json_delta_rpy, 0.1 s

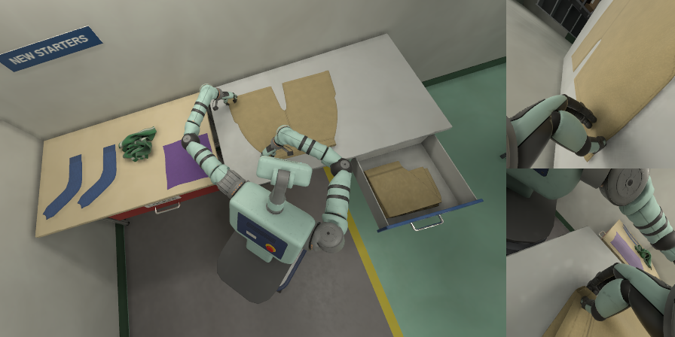R 373 197 811, 2 -2 -100, -73 68 -2, 5, tips 14 35 101, 17 52 104, 3 53 104. L 564 583 814, 9 11 -99, -84 54 -2, 25, tips 13 -21 104, 18 -59 105, 4 -58 105. Base. Camera -22 -154 1986, 24 31 -92, 54 -83 -14

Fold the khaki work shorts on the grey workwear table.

{"right": {"position": {"x": 0.6, "y": -0.1, "z": 0.5}, "grip": 0.03, "thumb": {"thumb_x": -0.1, "thumb_y": 3.5, "thumb_z": -0.8}, "index": {"index_x": -0.1, "index_y": -2.3, "index_z": -0.9}, "middle": {"middle_x": 0.0, "middle_y": -2.0, "middle_z": 0.2}}, "left": {"position": {"x": 0.8, "y": -0.4, "z": -0.2}, "grip": 0.23, "index": {"index_x": -0.3, "index_y": 1.4, "index_z": 0.2}, "middle": {"middle_x": 0.0, "middle_y": 1.2, "middle_z": 0.2}}}
